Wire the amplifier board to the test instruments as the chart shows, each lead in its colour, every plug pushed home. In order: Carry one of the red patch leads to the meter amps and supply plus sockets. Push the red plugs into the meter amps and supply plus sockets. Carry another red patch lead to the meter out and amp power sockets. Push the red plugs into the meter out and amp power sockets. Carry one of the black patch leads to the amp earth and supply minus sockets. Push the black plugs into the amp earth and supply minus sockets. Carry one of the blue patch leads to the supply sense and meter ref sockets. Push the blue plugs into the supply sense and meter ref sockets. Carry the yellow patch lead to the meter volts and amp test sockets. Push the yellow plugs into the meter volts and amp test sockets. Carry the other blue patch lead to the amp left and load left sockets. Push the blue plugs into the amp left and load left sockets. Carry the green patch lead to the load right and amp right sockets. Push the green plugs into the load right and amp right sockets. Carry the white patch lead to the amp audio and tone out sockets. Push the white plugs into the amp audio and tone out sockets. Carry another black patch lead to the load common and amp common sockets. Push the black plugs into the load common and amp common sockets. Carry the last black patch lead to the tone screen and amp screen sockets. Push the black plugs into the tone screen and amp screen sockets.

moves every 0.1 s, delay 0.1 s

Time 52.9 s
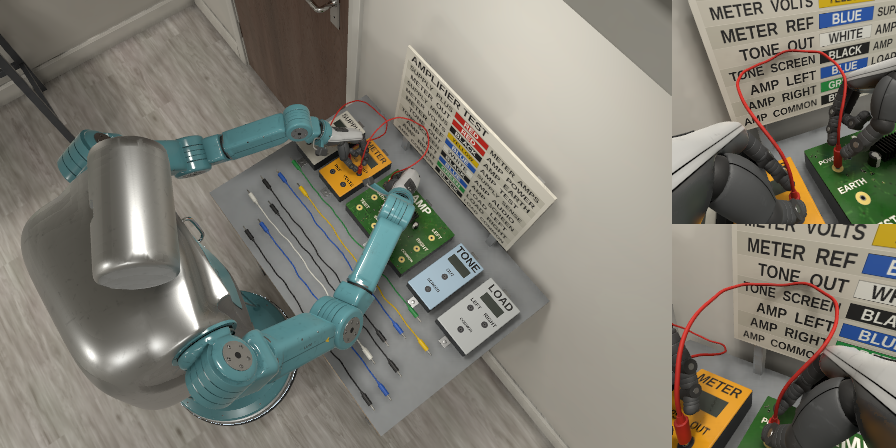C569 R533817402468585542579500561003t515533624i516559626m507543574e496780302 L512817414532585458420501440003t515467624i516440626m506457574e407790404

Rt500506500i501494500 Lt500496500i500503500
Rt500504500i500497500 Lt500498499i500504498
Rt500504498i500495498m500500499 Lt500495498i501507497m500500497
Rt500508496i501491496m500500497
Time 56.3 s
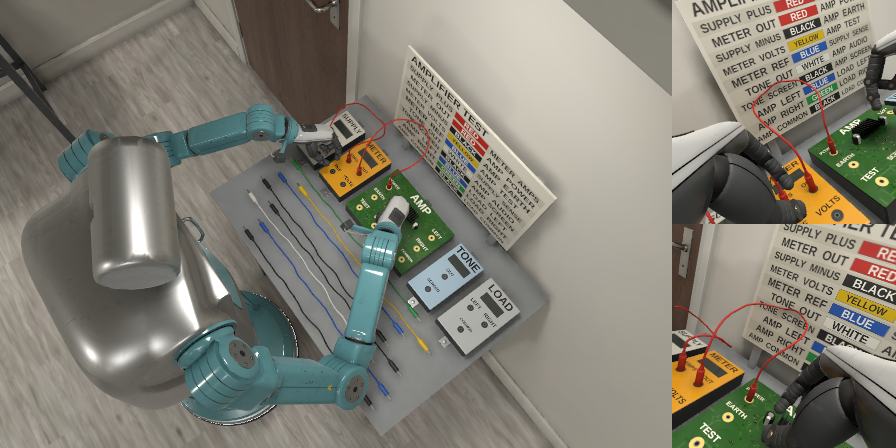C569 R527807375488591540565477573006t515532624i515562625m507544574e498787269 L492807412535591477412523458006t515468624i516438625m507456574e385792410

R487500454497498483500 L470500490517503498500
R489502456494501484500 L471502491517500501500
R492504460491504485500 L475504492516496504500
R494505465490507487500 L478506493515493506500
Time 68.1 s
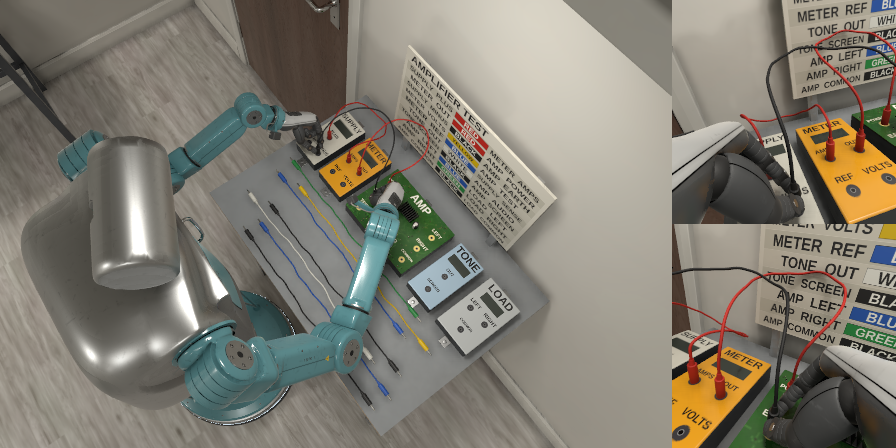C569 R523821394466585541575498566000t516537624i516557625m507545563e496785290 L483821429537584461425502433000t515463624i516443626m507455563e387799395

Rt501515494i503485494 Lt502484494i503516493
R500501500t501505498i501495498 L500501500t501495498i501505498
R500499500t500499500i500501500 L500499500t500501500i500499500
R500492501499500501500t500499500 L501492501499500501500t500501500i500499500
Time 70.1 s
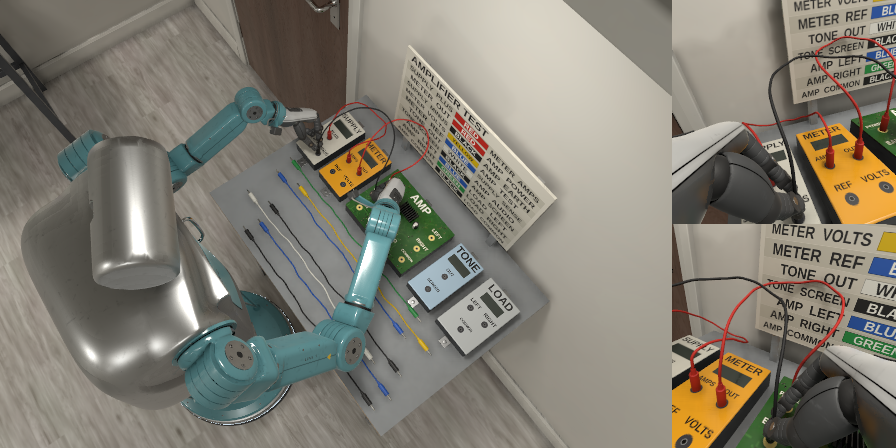C569 R523817394465585540575500566000t515537625i516556626m506544574e497784290 L483817429536585460425500433000t515464625i516447626m506457574e389798397

Rt501507497i502492497m500500497 Lt501487497i502510497
Rt501509497i502491497m500500497 Lt500489498i501507498m500500497
R500503500t500505498i500494498m500500497 L500503500t501491498i501505498m500500497
R500508499t500504499i500496498m500500497 L500509500t501490497i501506498m500500497
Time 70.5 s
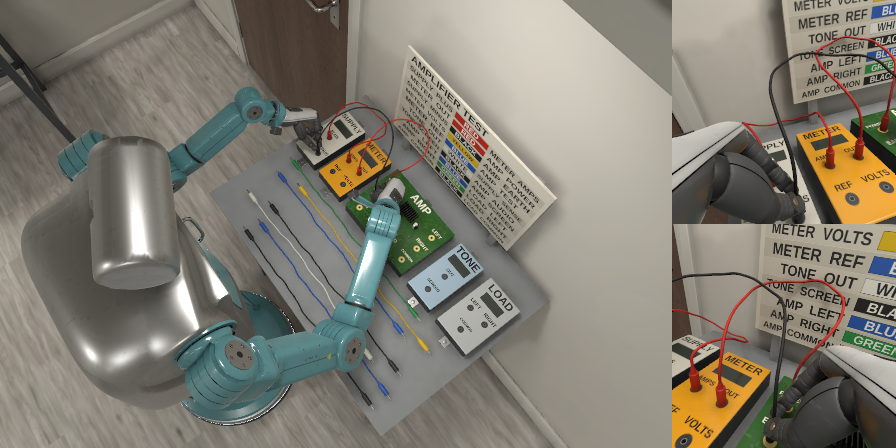C569 R523817394465585539575500566000t515538624i517555626m506544571e497784290 L484817429536585460425500433000t515464626i517448626m506457571e389798397

R500512499m500500497 L499513500t500489497i501508498m500500497
R500515499t500505499i501495499m500500497 L499515500t499487496i501508497m500500497
R500515498t500506498i501494498m500500497 L498516500i501509497
R499514497 Lm500499498
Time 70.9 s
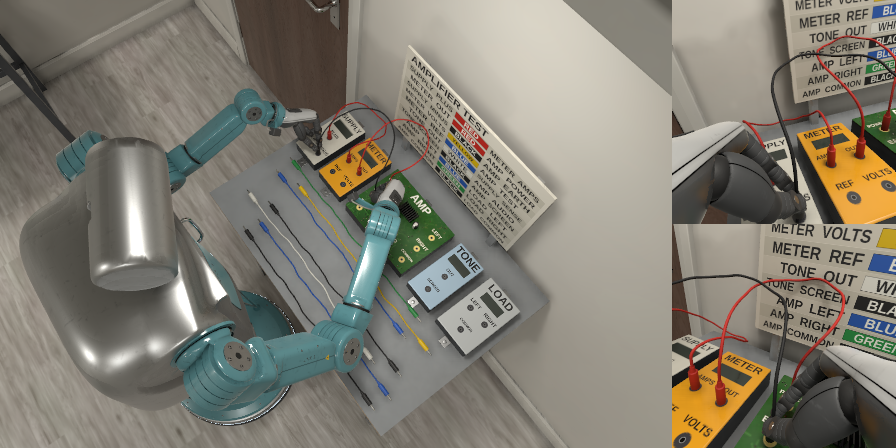C569 R523819394466585541575499566000t517537624i517555625m506544567e497784290 L483819430537584461425501433000t517463625i516447626m506457567e389798397

Rt499507498 L498511499m500499499
R499510498 Lt499489497
Lm500500501
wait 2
R500505499t499505499i501494499m500500501 L500505500t499490497i502508497
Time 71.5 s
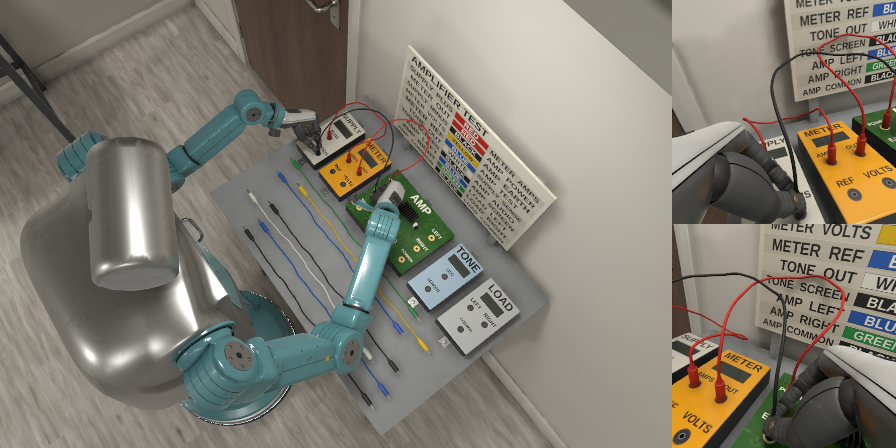C569 R523819394466585541575498566000t517538624i517555625m506544566e497785290 L483819430537584461426502433000t517462625i516447626m506456566e388799396

R500501500t498501499i500499499m500499503 L500501500t498497498i500502499m500501504
R500500500t498496500i499504500m500500505 L501500500t498503499i499494500m500500506
R500499499t498495500i498506500 L500498500t498505499i499493499m500500506
R501493494t499495500i499506500m500500502 L495492502501501501500t498505499i499492499m500500502
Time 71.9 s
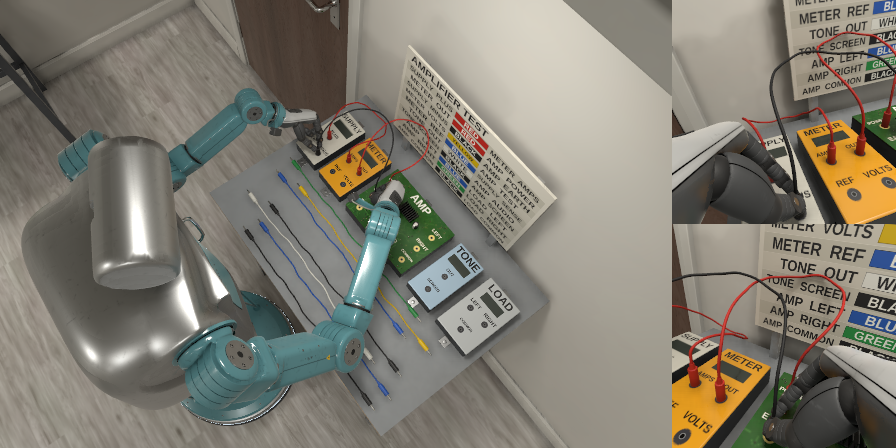C569 R523819394465585540575500566000t516536624i516557625m506543570e497785290 L483819430535585460425500433000t516464625i516444626m506456571e388799397

R501485487499499498500i499505500m500500502 L491485503503501501500t499504500m500500502
R500480477500497494500t500499500i500502500m500500502 L487481500506500502500t500502500i500498500
R497480471503494491500m500500502 L485480496509500503500
R496484469506491490500i500499500m500500502 L486483494512501503500
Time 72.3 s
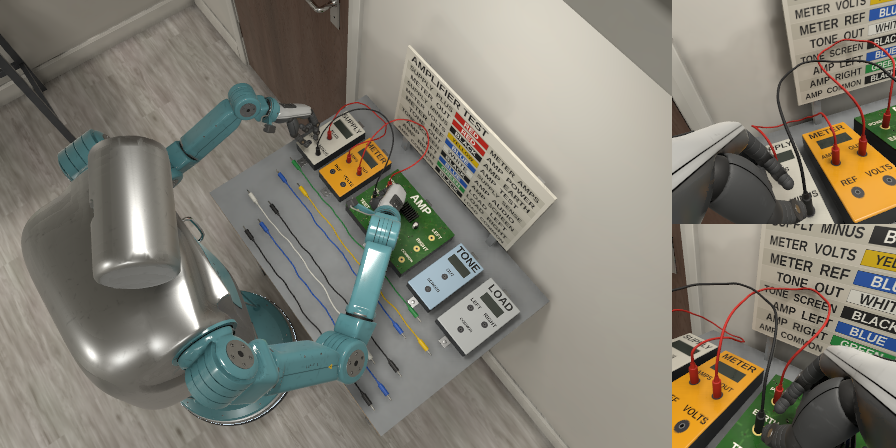C569 R524812387469587539573495568006t515532624i515562625m507544573e499785284 L479812430533588466425503434006t515468624i516438625m506456574e386798398

R496488471508488489500 L489488493513501503500
R496492472509487489500 L491492492513500503500
R497494471510488489500 L492493491514499503500
R497496469510489489500 L491495489515499505500
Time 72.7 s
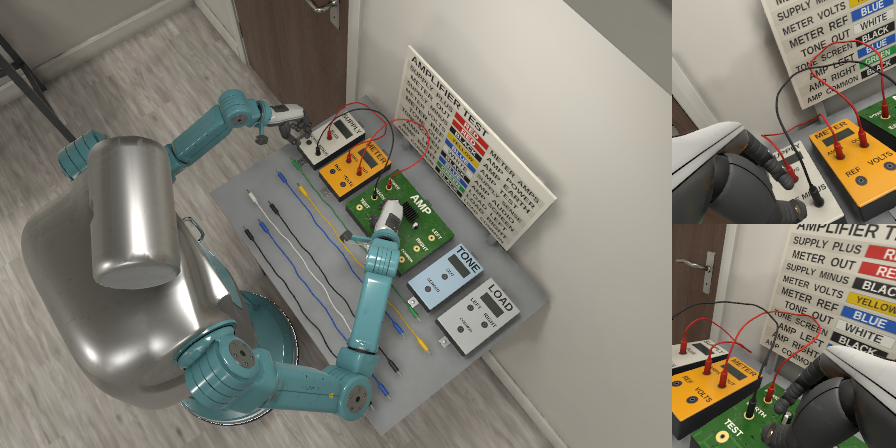C569 R522807374477586545558475578006t515532624i515561625m507544574e500785267 L474807428529594484425512435006t515468624i516438625m506456574e382799398

R498498467508490488500 L491497488516499506500
R498500465506493487500 L492499488516499507500
R499501463503497486500 L493500487516498508500
R499502464499502486500 L494502487516497509500
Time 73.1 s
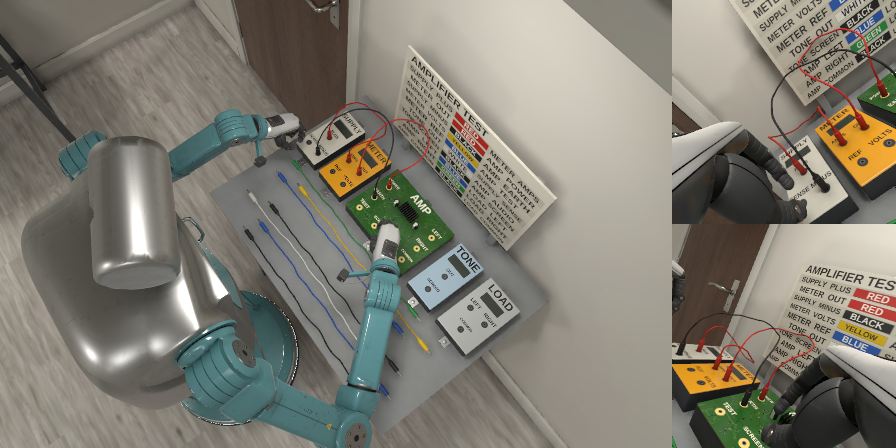C569 R522806359488584552542457580006t515532624i515561625m507544574e499781248 L470806424520598507424520438006t515468624i516438625m506456574e379800395

R500503467495507486500 L494504488515497510500
R501504472492510488500 L495505490512498510500
R502505476491511489500 L497505491510498509500
R503505479490512490500 L498506493509498509500
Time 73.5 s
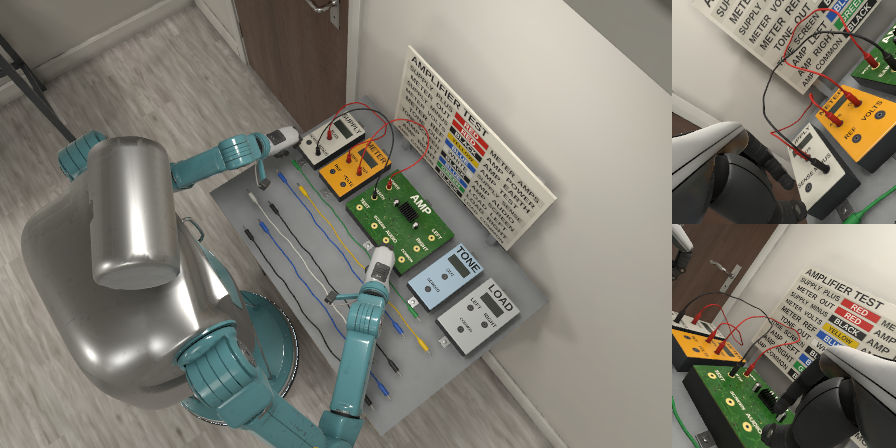C569 R523808346510589545541455579006t515532624i515561625m507544574e491781235 L467808420506596527424522439006t515468624i516438625m506456574e381801391

R503506482488513490500 L498506493508498509500
R503505484488513491500 L498507494506499508500
R503505485488513492500 L498507495506499508500
R504506486487512493500 L498507495506499508500
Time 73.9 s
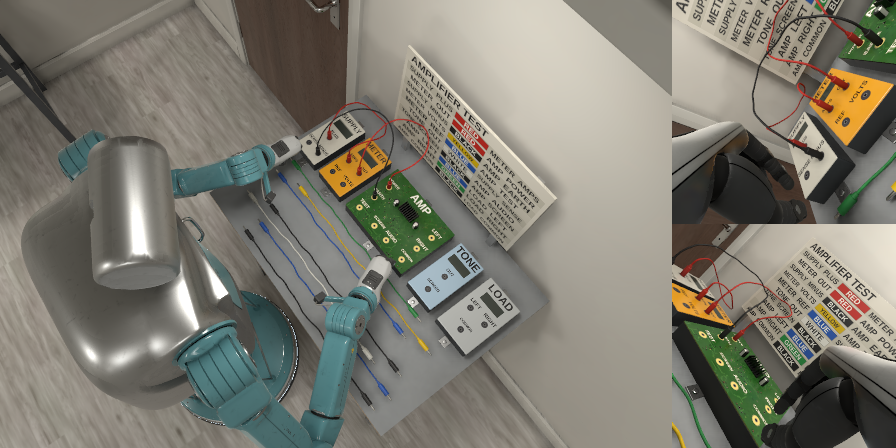C569 R525810337530592527550461578006t515532624i515561625m507544574e482787235 L465810417494592538422519440006t515468624i516438625m506456574e384801389

R503507487486512493500 L499507495506499508500
R503506488486512493500 L499507495505499508500
R503507488486511494500 L499507495505499508500
R504508488485511494500 L499508495505499508500
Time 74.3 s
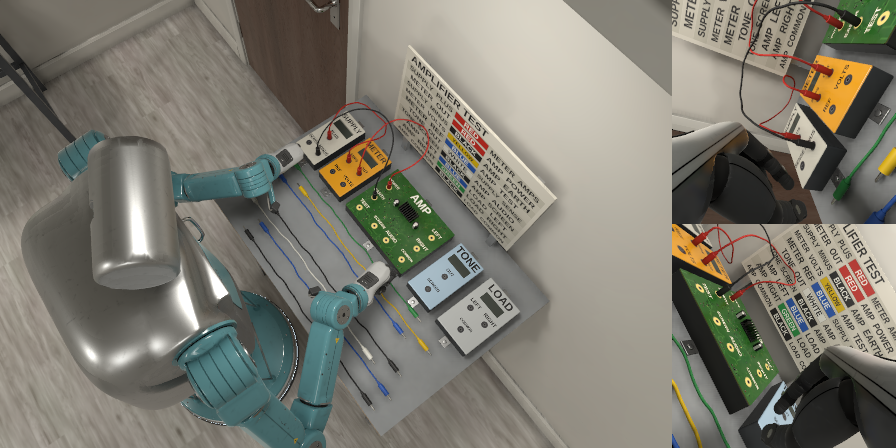C569 R527813330542591502560471575006t515532624i515561625m507544574e477792241 L464813415482587545421515440006t515468624i516438625m506456574e387801388

R504509489485511494500 L499508496506499508500
R504509490485511495500 L499509496506499508500
R504510489484510495500 L499510496505500508500
R505510489484509495500 L499511496505500509500
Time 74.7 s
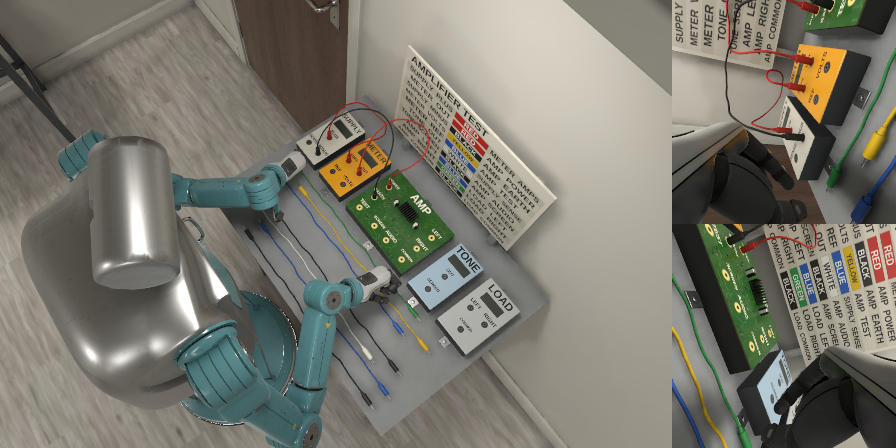C569 R529817324548583472570483569006t515532624i515561625m507544574e475797251 L463817414470579553420510440006t515468624i516438625m506456574e390801386

R505512489484509496500e503503516 L499512495506499509500
R505514488484509496500e504502515 L499513495507500509500
R505516488483508495500 L499515495507500510500
R505518488483506495500 L498518496508500510500
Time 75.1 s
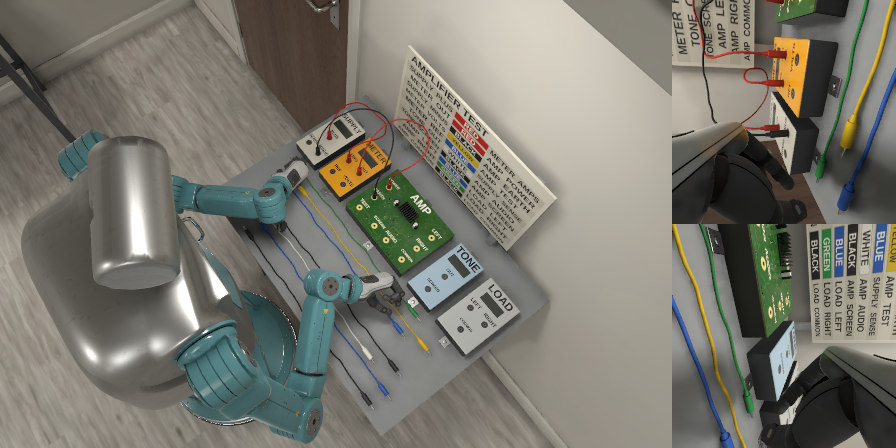C569 R531821318548572450577493563006t515532624i515561625m507544574e476798256 L462821412461570559420505441006t515468624i516438625m506456574e392801385

R505520488484504495500 L499520496509500510500
R504520489487502495500 L499520496508501509500
R502518492491501495500 L499517497507501507500
R500511496495500497500 L499510498504500504500
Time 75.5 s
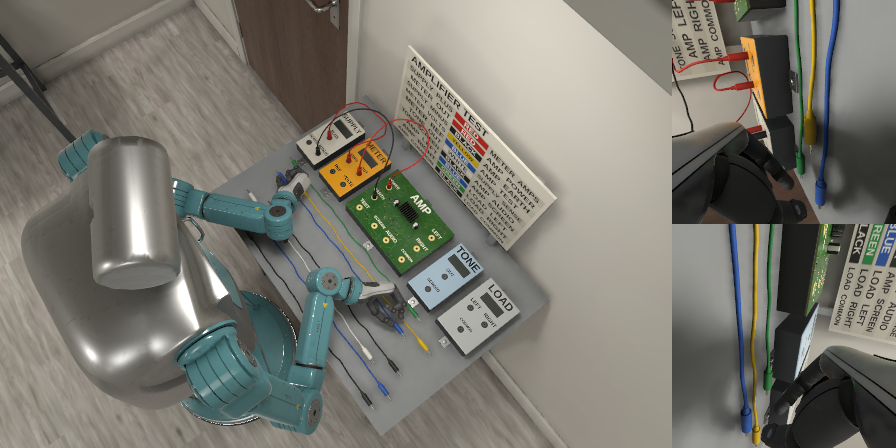C569 R533829313550556433581499559006t515532624i515561625m507544574e476799259 L462829411452556567419501441006t515468624i516438625m506456574e395801383

hold
hold
hold
R501505498 L499507502
R502511496500500501500 L497512504500501501500
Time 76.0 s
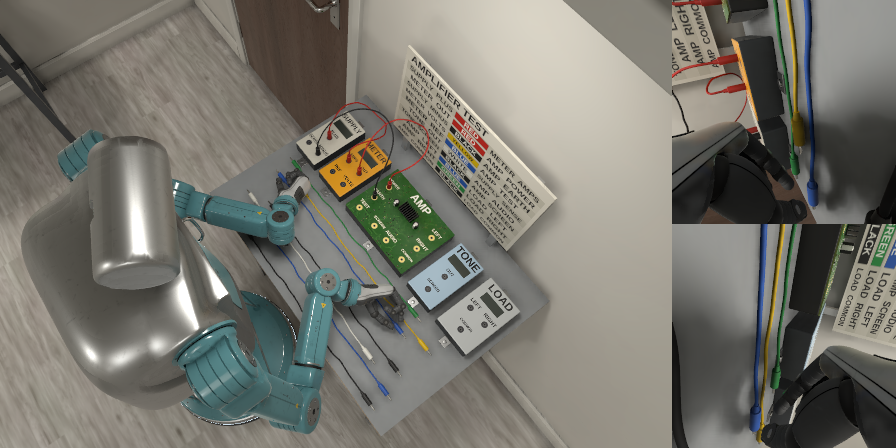C569 R533831312551553432580500559006t515532624i515561625m507544574e475799260 L461830410450553568419500441006t515468624i516438625m506456574e396801382

R502512496 L497512504
R501509498 L498509502
R501506499 L499507501
R500504500 L500505501
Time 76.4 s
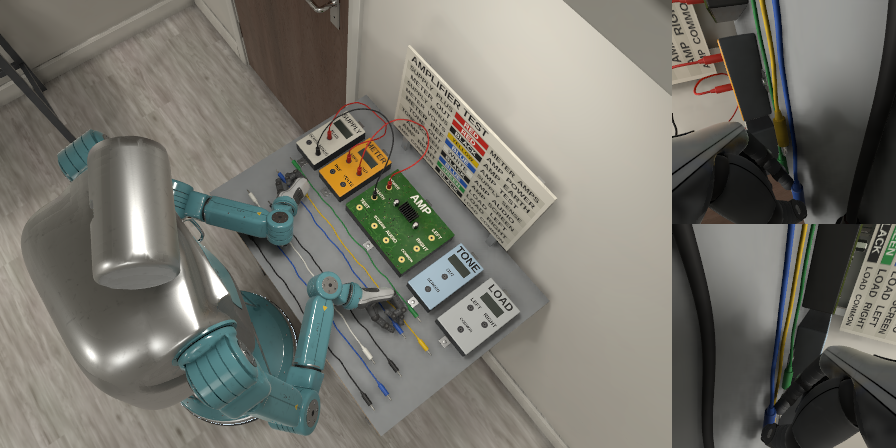C569 R534835311550553432580501559006t515532624i515561625m507544574e474799259 L460835412450553569419500442006t515468624i516438625m506456574e395802382

R500502500
Lt500499500
hold
R500501500
Rt500502500i500498500 Lt501497500i500501501
Rt500504500i500496500 Lt500495500i500503501
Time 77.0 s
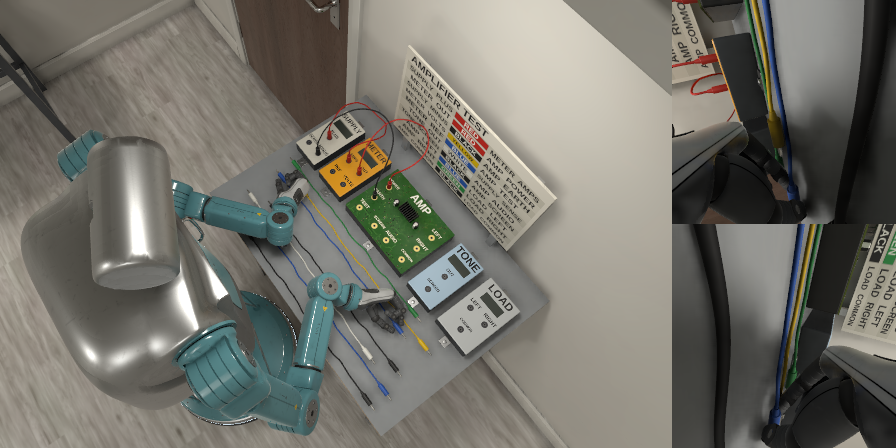C569 R534836311550553432580500559006t515532624i515561625m507544574e474799259 L460836412450553569419500442005t515468624i516439625m506456574e395802382

Li500504500
Rt500504500i501494500 Lt500495500i501506500
Rt500502500i501493499 L499502500499500500500t501497499i501505499
Ri501495498 Lt501493497i501509496m500500498
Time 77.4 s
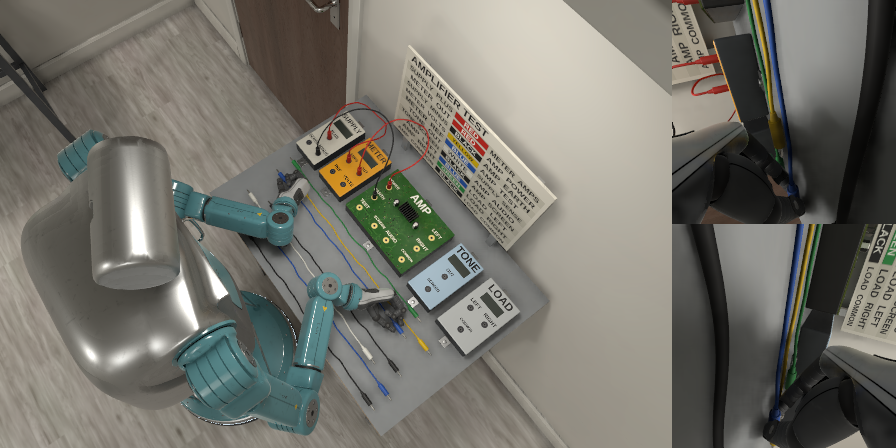C569 R534836311550553432580500560001t515535624i515560626m507544574e474799259 L461836412451553569419500442001t514465625i516441627m506456574e395802382

Rt501507498i502491497m500500498 Lt502488495i503514494m500500497
Rt501512496i502487495m500500497 Lm500500497
Rt501513495m500500497 Lm500500497
Ri502486495m500500497 Lm500500497
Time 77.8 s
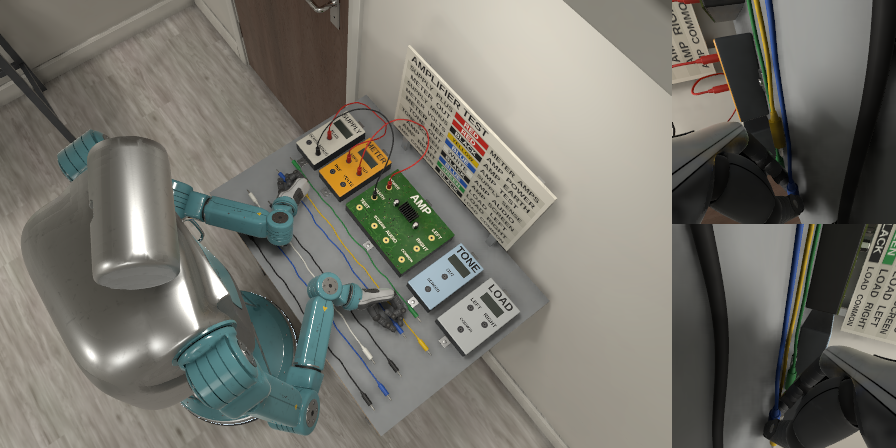C569 R534836311550553432580500559000t515536624i516558626m507544572e474799259 L461836412451553569419500442000t515463623i516441626m506456571e395802382

Rt502512496m500500497 Lt501490497i502514495m500500497
Rm500500497 Lm500500497
Rm500500497
R500500500 L499500500m500500497
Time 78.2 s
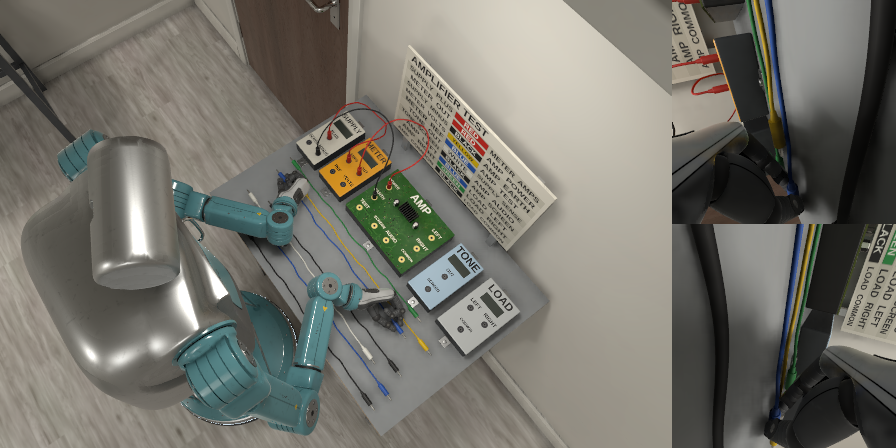C569 R534836311550553432580500560000t515537624i516558626m507544568e474799259 L461836412451553569419500442000t515463624i516442625m506456567e395802382

R499492500502500502500m500500497 L499493500497500499500
R499482502505500503500 L500483501495500497500m500500497e497499507
R500471505508500506500t502508498i502490497m500500497 L501471503493499495500t501492498i501509497m500500497e498498510
R500464509510501508500t502510497i502489496m500500497 L502464506490497493500t501494498i501508497m500499498
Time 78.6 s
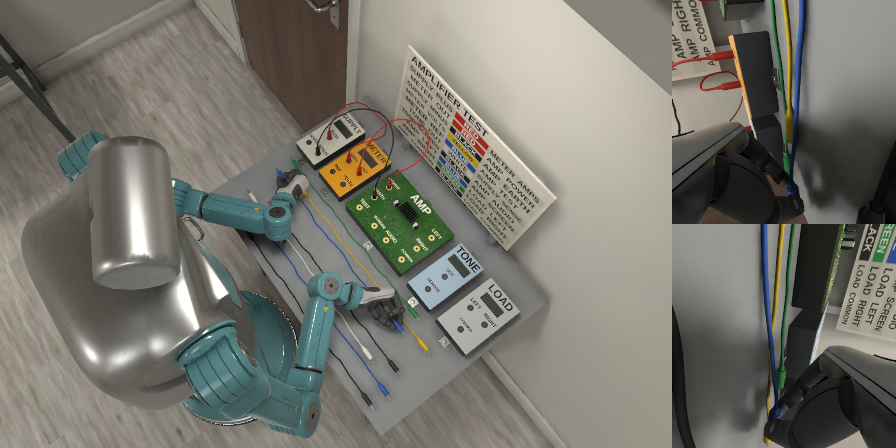C569 R534831311549558435580500560000t515537624i516558626m507544565e475799258 L460831412452558566419500442000t515464624i516442625m506455564e394802383

R500461513512502509500t502511497i502488496m500501498 L503461509487496491500t501492497i501509497
R499462516513502510500t501513496i502487496e511498515 L503462510486496490500t502490497i502510497
R499466517514503511500 L503466511486495490500t502488496i502511496
R500469518513504511500i502487495 L504469512486494490500t502487496i502512496
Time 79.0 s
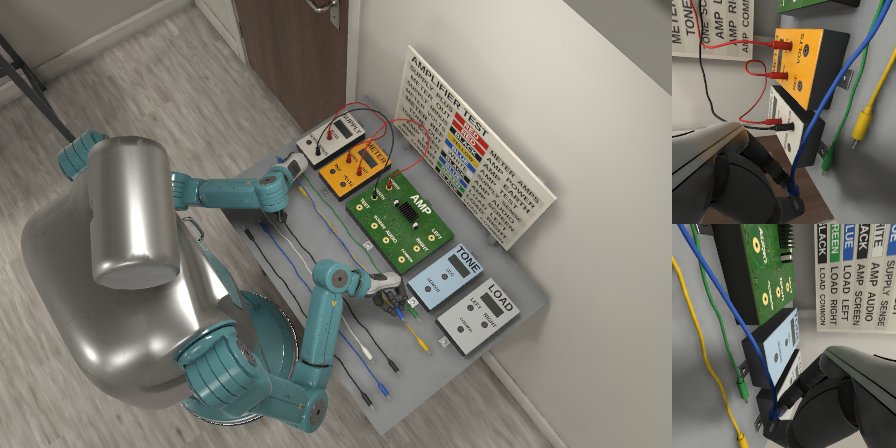C569 R533815318537575446582501558000t515537624i516558626m507545563e478798261 L462815415459576551422499438001t515464624i516442625m506455563e395801387

R500473519513504511500 L505472513486494490500
R500475520513504511500 L505476513486493491500
R499478521513505511500t502509497i502491497 L505479513487493491500t501488496i502513495
R499481522512505511500t502505498i501494498 L505481512487492491500
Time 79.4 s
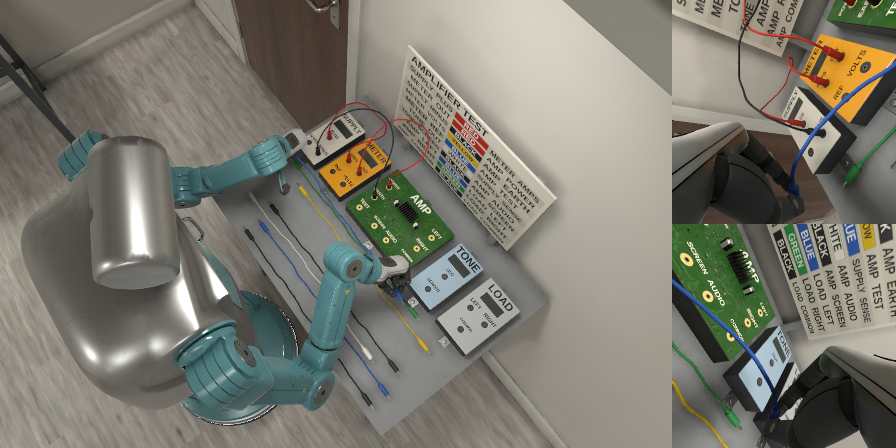C569 R532804327521590461585504553000t515536624i516558626m507545563e481797273 L464805420467590529428496431000t515464624i516442625m506455563e401799388

R498484522512506511500m500500501 L504484513487492491500t501492498i502509497
R498486523512506511500 L505486513487492491500t501496499i501505499
R496489525512506511500m500499501e504492526 L505489513486492491500m500501501
R495491527512506511500e508491519 L505491513487492491500m500501502
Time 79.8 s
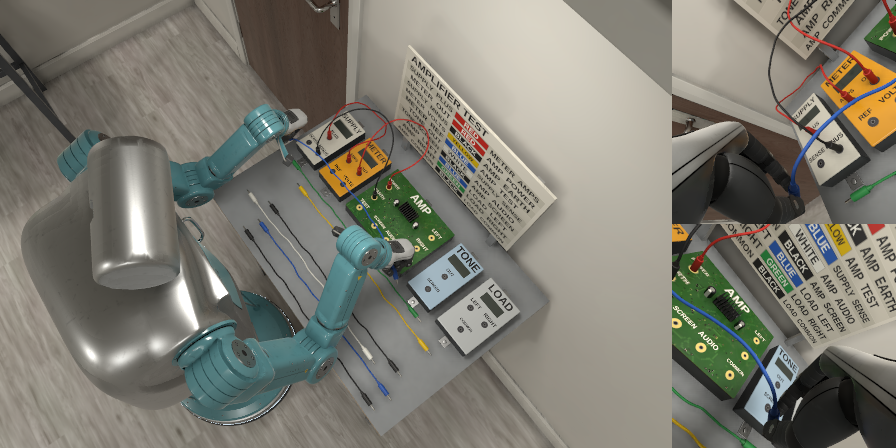C569 R530797339499598479588510546001t516536624i516558626m507545564e483794289 L467798425479598504437490423001t515464624i516442626m506455563e410795389

R494493529512505510500e511490513 L504493513487492490500e508494509
R492494531513505510500t500507498m500500501e510491511 L504495512487492490500e503494514
R490496534513505511500t500508498i501492498m499500500e507492510 L504496513487492490500e500495514
R488497537513504511500t501510497i502491497m500501499e506492510 L505497513488493489500e498496512
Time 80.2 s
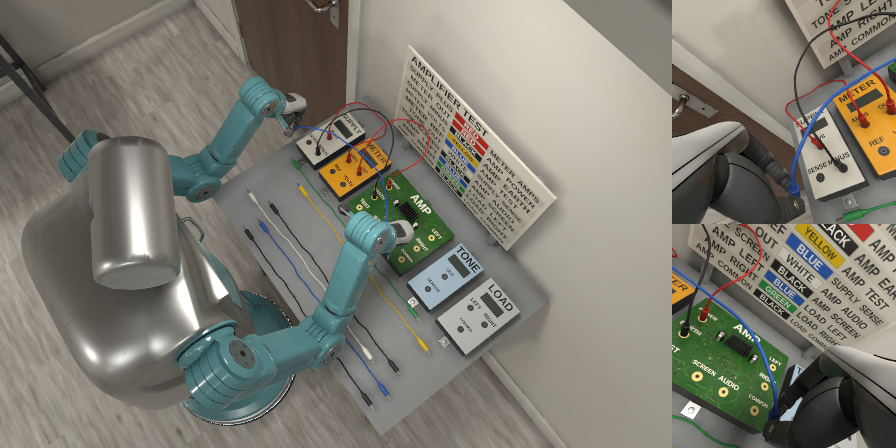C569 R527795351485599495589516542000t515536624i516558626m507544565e487791293 L469795429492599486443484419001t515464624i516442626m506456565e412793392

R486498540514503510500i502489496e506493508 L506499512488494488500e496498510
R483500543514502510500t502511497i502488496e506494506 L505500512489495488500e494499509
R479501545513501509500t502513496i502487495m500500499e507493505 L505500511490496489500e492500509
R478500546513500507500e508492505 L505501510492497489500e490501509
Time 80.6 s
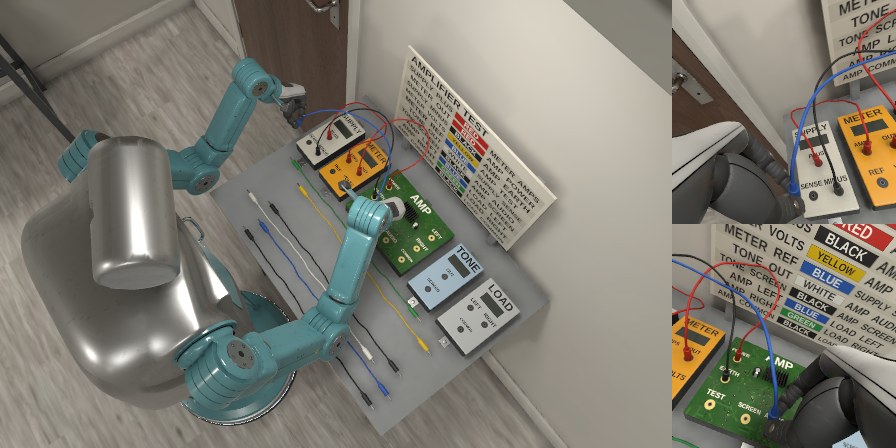C569 R519794369470594515588522542000t515536624i516558626m507545564e489788297 L472795434511594469447479418001t515464624i516442626m506456565e411792396

R476501545512498505500e508492505 L505502508493499489500e487502509
R475503545511496504500e509491506 L505503507495502490500e485502509
R475505545511495502500e509489506 L505506506497504491500e483503508
R476509544510494500500e507489508 L504509505499505490500e481504506
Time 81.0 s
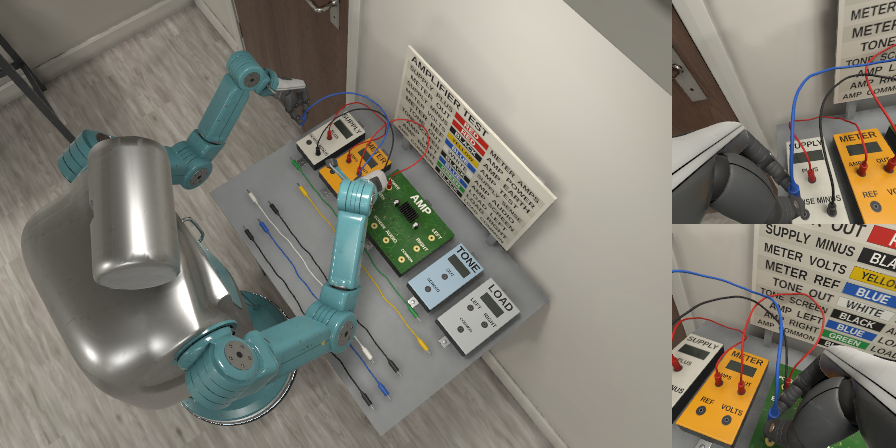C569 R508795389462588528585521549000t515536624i517558625m507545563e493783300 L475795437524588460444480420001t515464624i516442626m506456565e406792400

R476515543510491498500e498495511 L503514504501507490500e476506504
R478521541511489496500e489502512 L503520503503509490500t501494498i501508497e473507502
R482529535510490494500e485507508 L502529501505509490500t501492498i501509497m500500499e474509495
R487534526509491493500 L500535500505508491500t501491497i501510496
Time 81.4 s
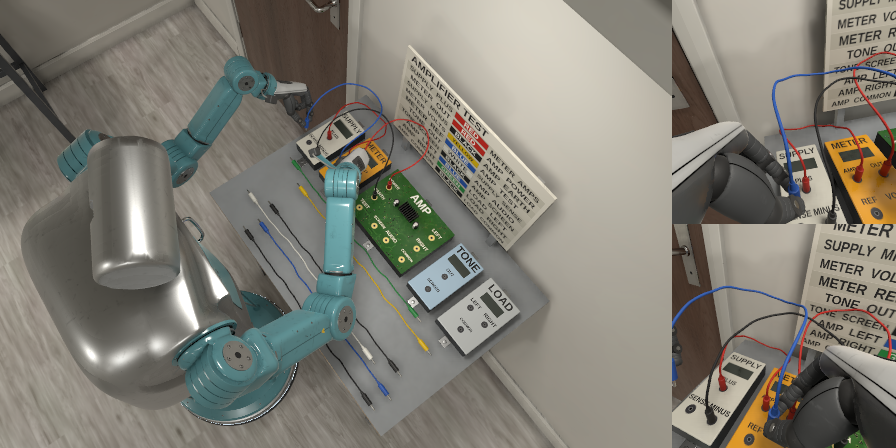C569 R498804409461585536577509563000t515536624i517558625m507545563e491781306 L477805439533585459431492428001t515465624i516443625m506456564e393796402

R492532515507494494500 L499532500504505494500t501489496i502510496
R497527506504497496500 L500525500503502496500t501488496i502512496m500499499
R499516502t502511497i501489497 L500515499502501498500t501489497i502510497
R500506500t501507498i500493498 Lt501494498i501507498
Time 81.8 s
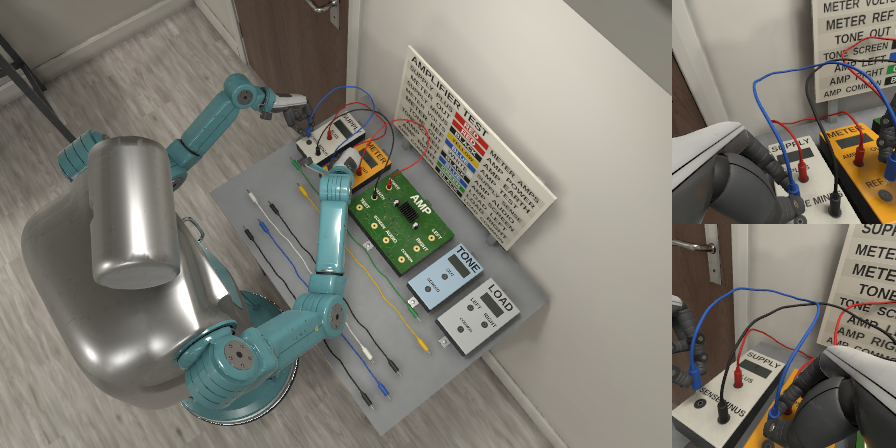C569 R496814414463585539574501568000t515536624i517558625m507545563e488784306 L477815439536585461427500431000t515464624i516443625m506455563e389798398

R500501500501500499500t501505498i500494498m500500501 Lt501495499i501505498
Lm500501501
Rm500500502
Rt501506499 Lm500501502
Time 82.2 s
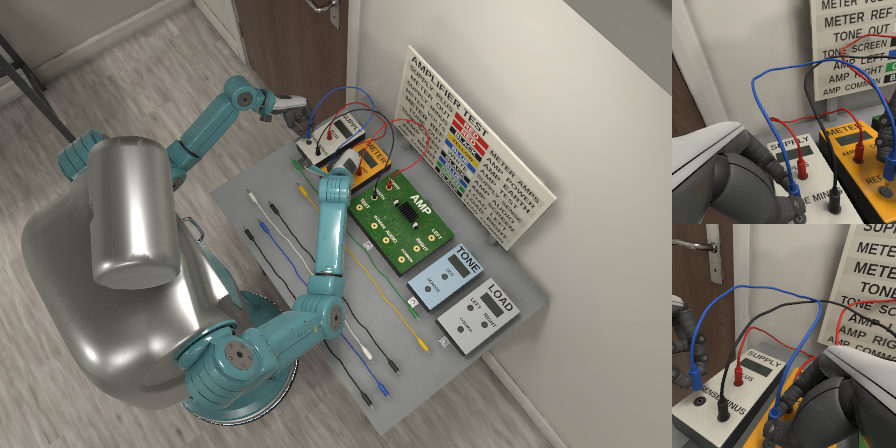C569 R496815414464585539574500568001t515536624i516558626m507545564e487785306 L477816438536585462427500431001t516465624i516442625m506455564e388798397

hold
hold
R500503499501500498500 L500503500
R499506498502500497500 L500506500501500500500
